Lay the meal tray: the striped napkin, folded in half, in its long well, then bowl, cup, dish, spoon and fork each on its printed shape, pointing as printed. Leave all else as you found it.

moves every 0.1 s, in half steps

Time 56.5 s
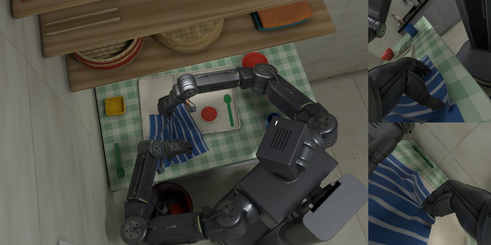C569 R463861395501600500405501470000t512534605i519543606m504542606r489538602l477540592e556830418 L474873356501600500407501462072t512503604i518418605m503418605r490418602l477419589e445823276

Lt501488500i500511500m500511500r500511500l500511502
Lt500486501i500511500m500512500r500512500l500512502
Lt500486501i500511500m500512501r500511500l500504500
L502506499t500499500i500505500m500512500r500505500l500503500
Li500505500m500505500r500504500
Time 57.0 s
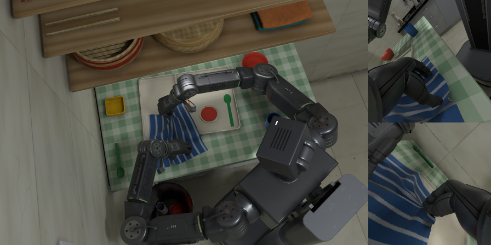C569 R463861395501600500405501470000t512534605i519543606m504542606r489538602l477540592e556830418 L475872356501600500407501463054t512497604i518432605m503427606r490433602l477432592e445823276

L502506499t501495500i500502500m500502500
Lt501483499i500507499m500504499
Lt502473497i500511498m500507499r500501500l500501500
L502504499t502472497i500513498m500508499r500502500
L504504500t502473495i499511498m500508499r500505500l500504500
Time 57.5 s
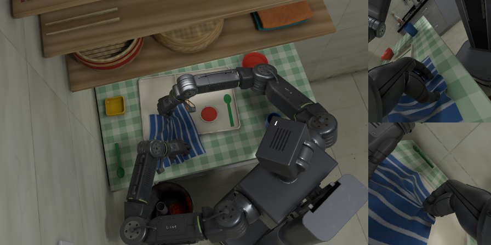C569 R463861395501600500405501470000t512534605i519543606m504542606r489538602l477540592e556830418 L474873355501600500407501462029t512481604i518444604m503434604r490436602l477434592e445823276

Lt502479495i499509498m500508499r500507500l500507500
Lt501492498i500505500m500507500r500509500l500509500
Lt500503502i500501501r500508500l500508500
Lt499507503r500506500l500506500
Lt499506503i500499501m500504501r500505500l500505500
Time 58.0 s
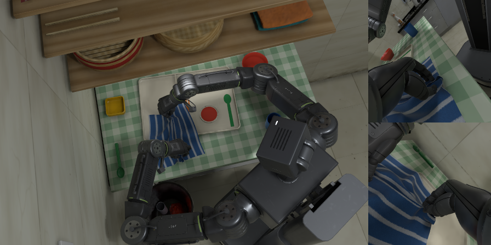C569 R463861395501600500405501470000t512534605i519543606m504542606r489538602l477540592e556830418 L475873356502600500407502463015t513472602i517450604m503439604r490447602l477445592e445823277

Lt499505502
Lt500504501
Lm500504500r500502500l500502499
Li500500501
Lt500502501l500501500
Lt500503501
Lt500502501m500504500r500501500l500501500
Lm500504500
Lr500501500
Li500501500r500501500l500501500
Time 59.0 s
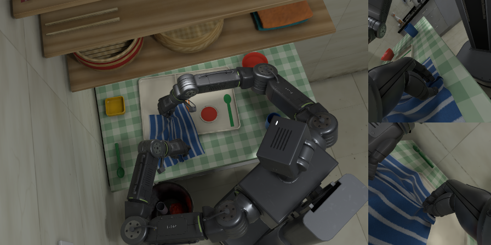C569 R463861395501600500405501470000t512534605i519543606m504542606r489538602l477540592e556830418 L475872356502600500407502463017t513475604i517449605m503441606r490451602l477450591e445823276

L500498500500500500500i500499500r499500500l500499500
L499496498500502500500t500506501i501494501m500499500r500493500l499493501
L499492498500504500500t500511500i501487500m500494499r500486500l499487501
L500486500501508502500t499512500i500486500m500491500r500483500l500485500
L502480499501510502500l501489500
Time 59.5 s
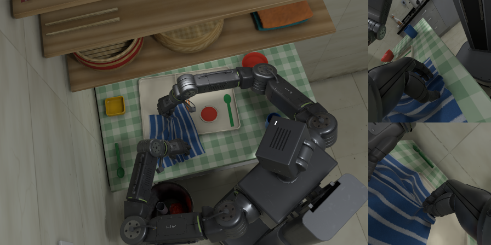C569 R463861395501600500405501470000t512534605i519543606m504542606r489538602l477540592e556830418 L474871356502600501406502465037t513486604i518437606m503435605r489437603l476436592e445823277

L503478501501510502500t500504500l501493499
L503480501500508500500i500498500e495484510
L503484501498506501500e494478513
L503488501
hold
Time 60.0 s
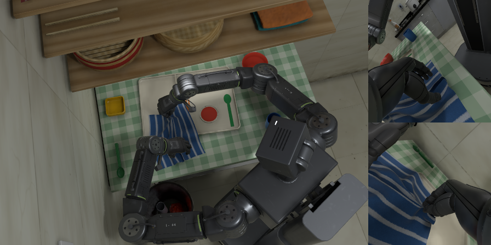C569 R463861395501600500405501470000t512534605i519543606m504542606r489538602l477540592e556830418 L474868356501600500405501470042t513488604i518433606m503434606r489433602l477432592e444820278

L502496499500502500500
hold
hold
hold
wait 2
L509500501500494500500t500497500i500502500m500503500r500503500l500503500
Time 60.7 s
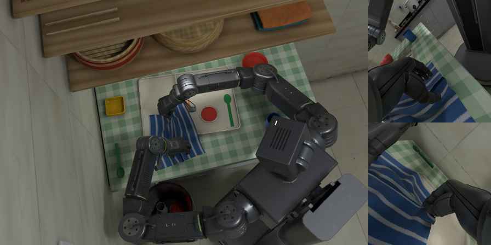C569 R463861395501600500405501470000t512534605i519542606m504542606r489538602l477540592e556830418 L474868356501600500404501470042t513488604i518433606m503434606r489433602l477432592e444819278

L514502503500486500500t500495500m500502500
L519504505500480500500t501488498i500506499m500503499
L520506507500480500500t500497500i500502500
L517510504500486500500t500502500m500501500
L510514503
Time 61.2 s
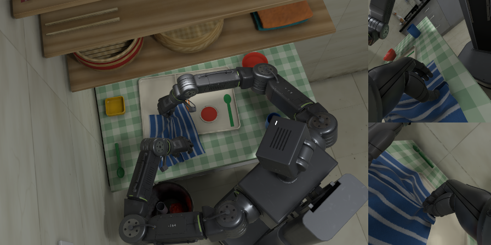C569 R463861395501600500405501470000t512534605i519542606m504542606r489538602l477540592e556830418 L477869357501600500408501460033t513483604i518437605m503437605r489436602l477434592e445820277

L500516500
L494514496
L487512494
L484510491
L482506492
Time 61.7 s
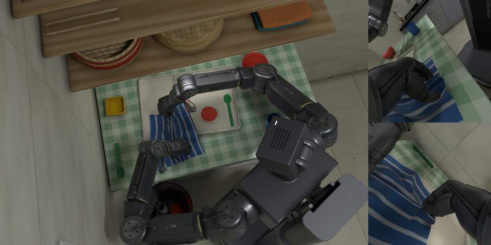C569 R463861395501600500405501470000t512534605i519543606m504542606r489538602l477540592e556830418 L475872356501600500409501459035t513485604i518437606m503437605r489436602l477434592e445821276

L484504493
Lm500499500
L497502499
L500502500
Lt499502501
Lt499503501
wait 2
Lt499504501
Lt499499500i500504500m500503500r500503500l500504500
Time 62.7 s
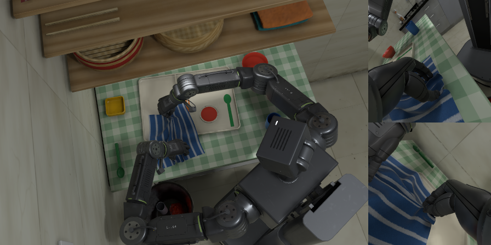C569 R463861395501600500405501470000t512534605i519543606m504542606r489538602l477540592e556830418 L473872355501600500409501459034t513483605i518436606m503436605r489436602l477434592e445821275

L500504500t499496500i500506500m500505500r500506500l500506500
Lt499495500i500506500m500505500l500506500
Li500506500m500505500r500506500l500506500
Lt499495500i500507500m500505500r500506500l500505500
Lt499494500i500506500m500505500r500506500l500505500
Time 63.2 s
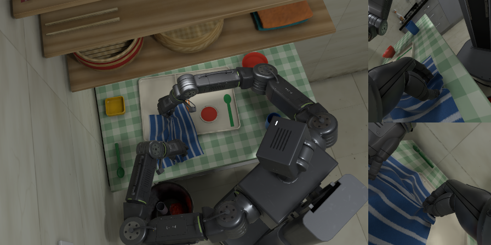C569 R463861395501600500405501470000t512534605i519543606m504542606r489538602l477540592e556830418 L473872355501600500409501459024t513480605i518444606m503443605r489444603l476443592e445821275

L504502500i500507500m500505500r500506500l500505500
Lt499498499i500507499m500505500r500506500l500505500
Li500507499m500505500r500506500l500505500
Li500507500m500505500r500506500l501505500
Lm500505500r500506499l501505500
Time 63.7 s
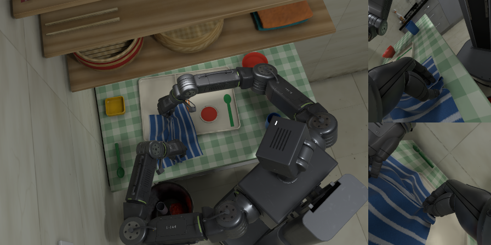C569 R463861395501600500405501470000t512534605i519543606m504542606r489538602l477540592e556830418 L473872355501600500409501459016t513481605i518453605m503450605r489453603l476450592e445821275

L503504501i500506499m500506500r500506499l500505500
Li500506498m500506500r500506500l500505500
Lt500498500i500503499m500502500l500505500
Lt501491499i500504499m501502499l500505500
L499504498t501485496i499507497m501504497
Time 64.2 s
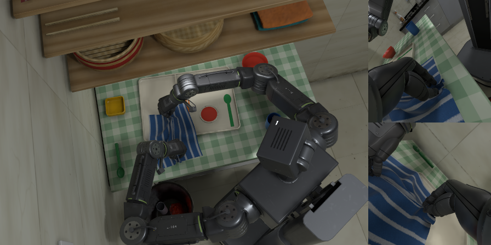C569 R463861395501600500405501470000t512534605i519543606m504542606r489538602l477540592e556830418 L474872356501600501409502459007t513476604i518460605m503454606r489461603l477458592e445821276

Lt502481494i499510496m501506497
Lt501483495i499509496m500506498
hold
Lt502485495m500503500
Lt502484494m500503499
Li497509496m500503499
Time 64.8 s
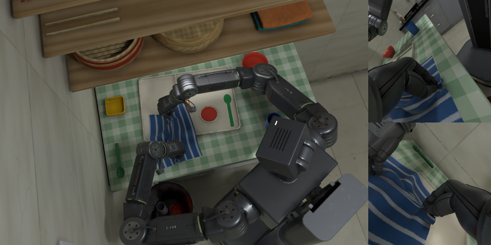C569 R463861395501600500405501470000t512534605i519543606m504542606r489538602l477540592e556830418 L473873355501600500409501459000t512470603i520462604m504460604r489461602l476460592e445821275

Lm500503499
hold
hold
hold
R503496501 L503500501
R503484503 L503486503
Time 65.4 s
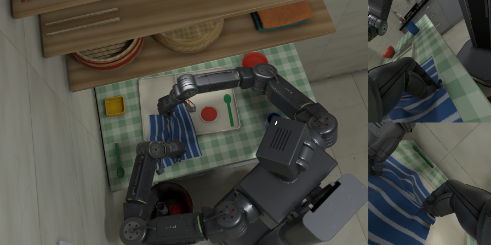C569 R463861395501600500405501470000t512534605i519543606m504542606r489538602l477540592e556830418 L473873355501600500409501459000t510470603i515461604m503461604r489461602l476460592e445821275

R506466504 L507468506
R507440508 L510440509
R513416512e500448517 L513418512
R520400524502502506500e515434528 L519398521500498500500
R532396537506506510500e533438534 L526386533e490458540
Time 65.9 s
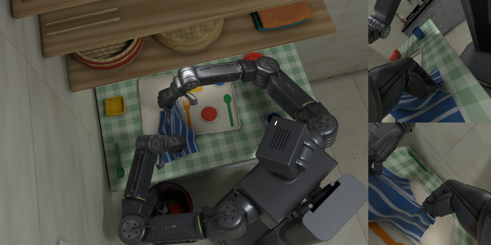C569 R465847398500600501405500470000t512534605i519543606m504542606r489538602l477540592e557822420 L475858358501600501409501459000t510470603i515461604m503460604r489461602l476460592e444817277

R547408559509510518500e560458543 L539390551500496500500e493446559
R563428579512514525500 L550404568500494500500e493448576
R574458596516516530500 L562428581501494502500e498454595
R502500499500500500500 L496510489500500500500e502510493
Le502522461
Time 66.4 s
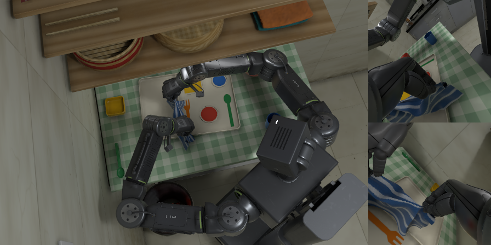C569 R469839404494600504404496473000t512534605i519542606m504542606r489538602l477540592e562818425 L481846367501600500410501457000t510470603i515461604m503460604r489461602l476460592e443809289

hold
hold
R504500500
hold
hold
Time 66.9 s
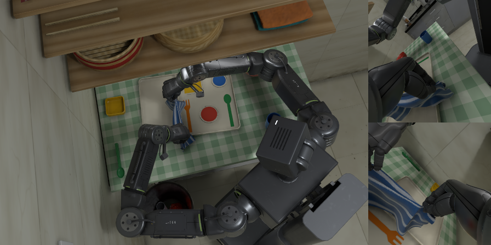C569 R469840403494600504404496473000t512534605i519543606m504542606r489538602l477540592e563818425 L479849363501600500409501458000t510470603i515461604m503460604r489461602l476460592e443812283

hold
hold
hold
hold
hold
R502498499
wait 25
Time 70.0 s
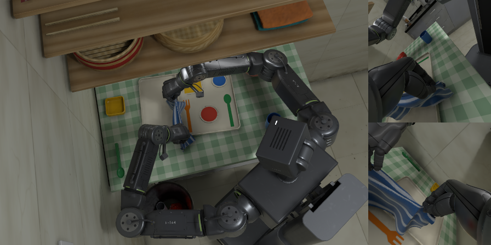C569 R468840403494600504404496473000t512534605i519543606m504542606r489538602l477540592e563818425 L478849363501600500410501457000t510470603i515461604m503460604r489461602l476460592e443812283

R508508503505504507500 L506490504
R513516510508508514500 L510478509
R524520523512512521500 L517466521
R534516538514512525500 L526460533501498502500e499474541
R544504552515514527500 L535460546499496503500e500464554
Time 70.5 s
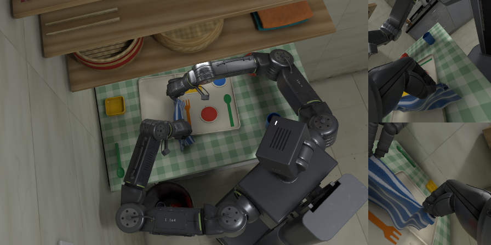C569 R472842408484598512403486479000t512534605i519543606m504542606r489538602l477540592e569821427 L481844366501600500410501457000t510470603i515461604m503460604r489461602l476460592e443810286

R553496563515514527500 L543462554e501466564
R559488574514514525500 L548468563498496501500e506470571
R563484579512512521500 L550476568500496500500
R564482580511510517500 L551482570500494500500
R561482579510508513500 L550488568
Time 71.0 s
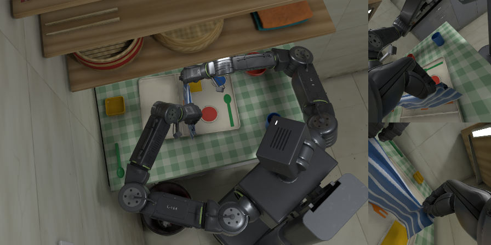C569 R483840423470593523405473486000t512534605i519543606m504542606r489538602l477540592e588824431 L491838380500600499411500454000t510470603i515461604m503460604r489461602l476460592e445804301

R556486573 L547492561501496502500
R549488565 L542496552
R537492552 L533500541
R525492537 L522500528
R514494520 L512500515
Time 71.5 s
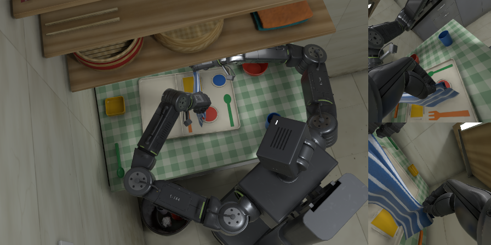C569 R492838435468591525405471486000t512534605i519543606m504542606r489538602l477540592e599822432 L498838390500600499412499453000t510470603i515461604m503460605r489461603l476460592e448803313

R507496508
hold
hold
hold
hold
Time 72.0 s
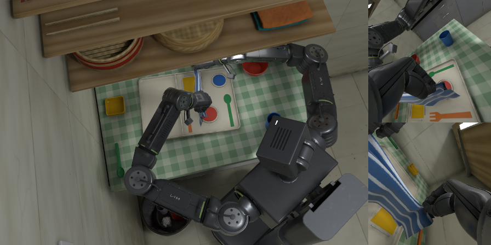C569 R492838436468591525405471486000t512534605i519543606m504542606r489538602l477540592e600822432 L498838390500600499412499453000t510470603i515461604m503460605r489461603l476460592e449803314

hold
hold
hold
hold
hold
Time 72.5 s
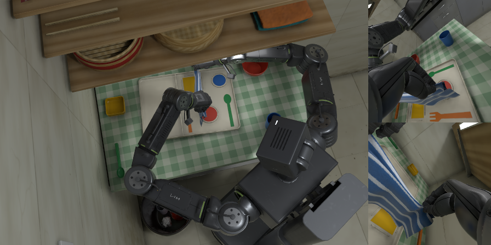C569 R492838436468591525405471486000t512534605i519543606m504542606r489538602l477540592e600822432 L498838390500600499412499453000t510470603i515461604m503460605r489461603l476460592e449803314

hold
hold
hold
hold
hold
hold
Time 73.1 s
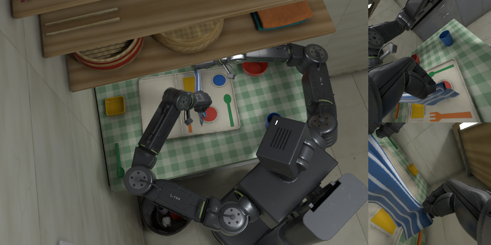C569 R492838436468591525405471486000t512534605i519543606m504542606r489538602l477540592e600822432 L498838390500600499412499453000t510470603i515461604m503460605r489461603l476460592e449803314

hold
hold
R483510494e483498500 L483508489
R463520489e465504499 L464518486502498499500
R438532485 L440532483
R423542483 L422544481
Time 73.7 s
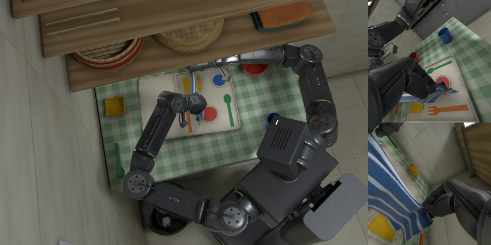C569 R486841435468592525405471486000t512534605i519543606m504542606r489538602l477540592e596823432 L492841389500600500412500452000t510470603i515461604m503460605r489461603l476460592e448804311

R412550483 L408552480
R407554482 L404556479e490528463
R405556481 L401558478
R403556482 L401558478
R403558482 L401558478
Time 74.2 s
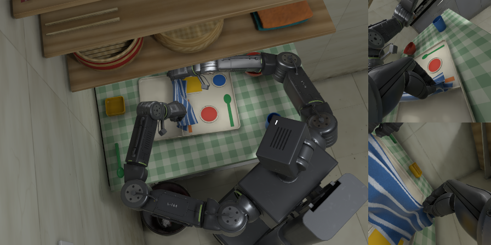C569 R466853432469592525405471486000t512534605i519543606m504542606r489538602l477540592e578828428 L473852386500600500412501452000t510470603i515461604m503460605r489461603l476460592e445811304

R404558484 L402560480
R408556484 L402560480e499512492
R412556483 L407558481e500508500
R421550486 L415552481e500506506
R431544488 L427546483e502506510
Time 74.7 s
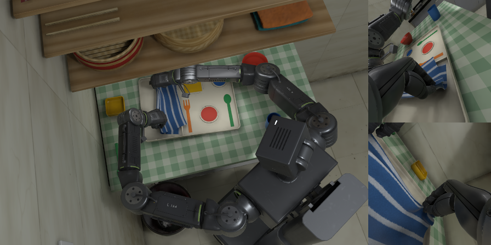C569 R447864429469592525405471486000t512534605i519543606m504542606r489538602l477540592e559831419 L454864383501600500412501452000t510470603i515461604m503460605r489461603l476460592e445814302

R445536491 L443538486e501502514
R458526493 L457528489e501500514
R476516494 L474518493
L487508494
hold
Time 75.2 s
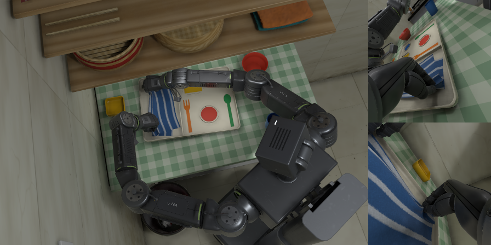C569 R440869428468592525405471486000t512534605i519543606m504542606r489538602l477540592e550832412 L446869382500600500412501452000t510470603i515461604m503460605r489461603l476460592e446814304

hold
hold
L499500496500504500500
L494500496501510497500t504490497i502506497m500499499r500497500l499496501e504500516
L490502495500518496500t503500500i502494501m500490501r499489500l499489501e507496529
L487502494502524495500t502507501i502484501m500488500r499485500l499481501e507488540
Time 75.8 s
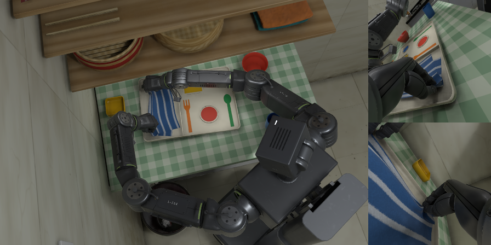C569 R440869428468591525405471486000t512534605i519542606m504542606r489538602l477540592e550832412 L445869382502600501409502458001t511471603i517459605m503454605r488454603l475453593e446814305

L485502495500526496500t502508501i501481501m500486501r501488499l501488500e512478542
L485500495500524496500i501487499m500491500r501491499e514468546
L488498496501518497500i501493499l501497499e511470545
L490496497502512499500t500501500i500498500m500499500e510468537
L495496498
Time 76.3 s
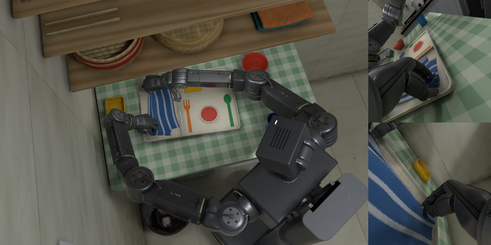C569 R440869428468591525405471486000t512534605i519542606m504542606r489538602l477540592e550831412 L442869381505600501404505472021t513476604i518443605m503443605r489443602l476442592e448808312

L497498497500504500500
Li500501500
Lt499504501
hold
Lt499505501
L502494499501498502500t499512501i500494500m500494500r500495500l500494500
L504484500501496502500t499520500i500489500m500489500r500489500l500489500
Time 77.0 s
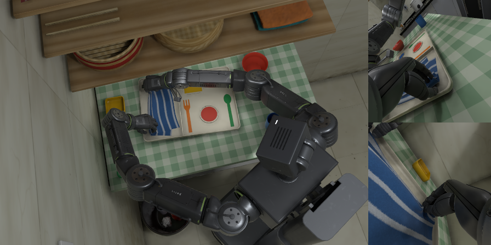C569 R440869428468591525405471486000t512534605i519542606m504542606r489538602l477540592e550831412 L442869381505600501404505473021t513476604i518442605m503442605r489442602l476440592e448807314

L511470500503490501500t499525500i500487500m500488500r500488500l501488500
L520456503505484502500t500522499
L536460503506478504500t500514499i500496500m500496500
L554472507507472506500t500497500
L569488507508468505500t500492501
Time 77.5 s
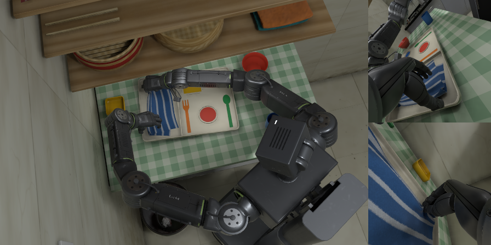C569 R440869428468591525405471486000t512534605i519542606m504542606r489538602l477540592e550831412 L446863382502600504408503462057t512500604i518430605m503430605r489430602l477428592e446801306

L577498511508466505500t500492501
L577506511508468505500
L573514510508470505500t500498500
L561522508508474503500
L543530505505478502500
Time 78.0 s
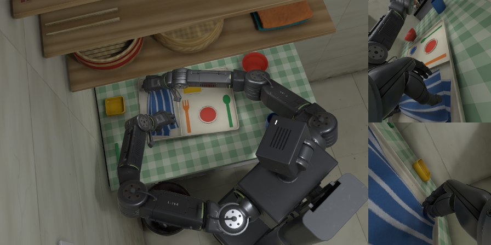C569 R440869428468591525405471486000t512534605i519542606m504542606r489538602l477540592e550831412 L460865384496599509419502442049t512492605i518430605m503430605r489430602l477428592e444798299

L524532501503484501500
L513528499503490501500
L506522500503494501500
L504516500
L502510499
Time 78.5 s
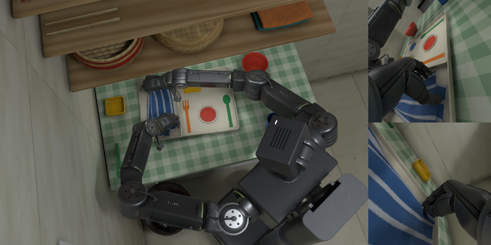C569 R440869428468591525405471486000t512534605i519542606m504542606r489538602l477540592e550831412 L463871384494599511423502436049t512492605i518430605m503430605r489430602l477428592e444799298

L502506499
hold
hold
Lt501499500
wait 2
Lt501494500i500506500m500506500r500506500l500504500
L502502499500500500500t500489500i500511500m500511500r500511500l500510500
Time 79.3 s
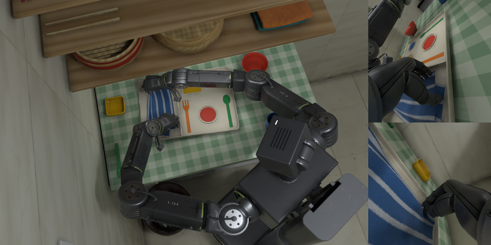C569 R440869428468591525405471486000t512534605i519542606m504542606r489538602l477540592e550831412 L463871384494599511424502435045t512491604i518433605m503433605r489433602l477431592e444799298

L499502498t500488500i500512500m500512500r500512500l500510500
L499502496t501489500i500512500m500512500r500512500l500510499
L498502494t501489500i500505500m500505500r500505500l500508500
L498502494t501496500i500505500m500505500r500504500l500504500
L496504495t501496500l500503500
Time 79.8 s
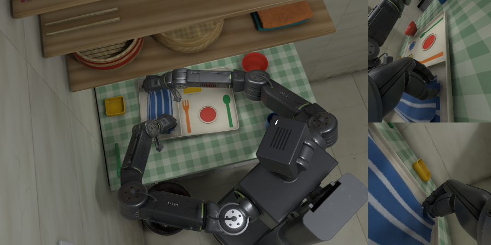C569 R440869428468591525405471486000t512534605i519542606m504542606r489538602l477540592e550831412 L462871384494599511424502435019t512477605i518445605m503446606r489446602l477444592e444799298

L496502495t501498499m500502499r500505500l500504500
L496502495t502490498i500506499m500503499r500506500l500507500
L495502493t502484495i500509497m500505498r500506500
L495502493t502484495i500509497
L495502493i500506498m500504499r501503500l500503500
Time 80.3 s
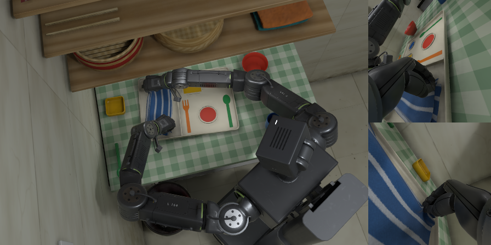C569 R440869428468591525405471486000t512534605i519542606m504542606r489538602l477540592e550831412 L461871383494599511424502435000t514462600i518454603m503452604r489453602l477451592e444800297

Lt500499500i500501500m500501500
Lt499512504i500493502m500495502r500494500l500495500
L502502499i500492502l501495500
L502498499i500491502l500495500
Lt499508502i500492502l500497500
